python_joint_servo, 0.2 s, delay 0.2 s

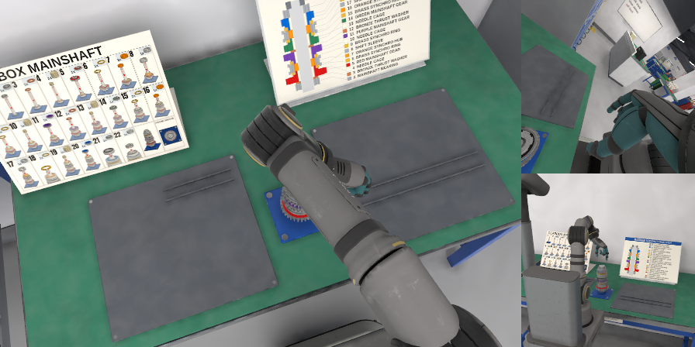R joints -2 5 13 94 -30 104 127, 388 -14 297, 1 0 -100, -41 -91 -1, 40, tips 13 3 104, 13 75 105, 5 37 62. Torso joints 507. Base. Camera 151 165 983, 41 -9 -91, -31 -95 -5
arm.servo_j([-0.028, 0.093, 0.223, 1.633, -0.524, 1.817, 2.222])
arm.gripper.move(0.040)
arm.move_thumb(0.013, 0.003, 0.104)
arm.move_index(0.013, 0.075, 0.105)
arm.move_middle(0.005, 0.037, 0.062)
torso.move(0.507)
base.move(0.000, 0.000, 0.000)

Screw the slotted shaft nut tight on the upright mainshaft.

finish()
